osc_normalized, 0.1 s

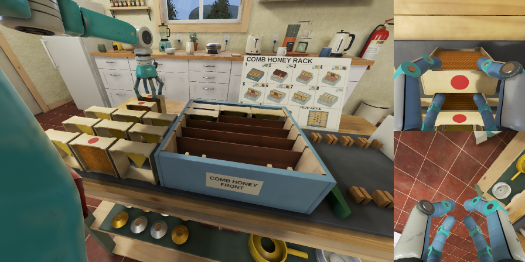R 316 -424 213, 2 -2 -100, 92 38 1, 22, tips 0 -18 123, 18 0 123, 0 18 123, -18 0 123. L 427 654 123, -1 -1 -100, 98 -19 -1, 68, tips 0 41 123, 41 0 123, 0 -41 123, -40 0 123. Base. Head 46 34. Camera 138 63 359, 58 59 -56, 72 -70 0

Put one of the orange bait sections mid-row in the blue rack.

[0.000, 0.000, 0.000, 0.000, 0.000, 0.000, 0.65, 0.000, 0.000, 0.000, 0.000, 0.000, 0.000, 0.000, 0.000, 0.000, 0.000, 0.000, 0.000, 0.003, 0.000, -0.003, 0.000, 0.000, 0.000, -0.05, 0.000, -0.026, 0.000, -0.026, 0.000, 0.000, 0.000, 0.033, 0.005, 0.028, 0.000, 0.000, 0.000, 0.000, 0.000, 0.000, 0.000]
